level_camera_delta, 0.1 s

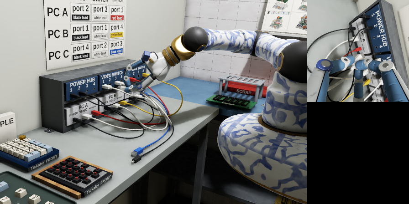R -66 238 935, -78 63 7, -21 -36 91, 8, tips 0 -16 146, 3 2 138, -14 10 146. Base. Camera 383, 2 29 96, 100 -6 0

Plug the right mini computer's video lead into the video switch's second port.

R489508555498526494492t501518490i496498497m519479484 B500500500
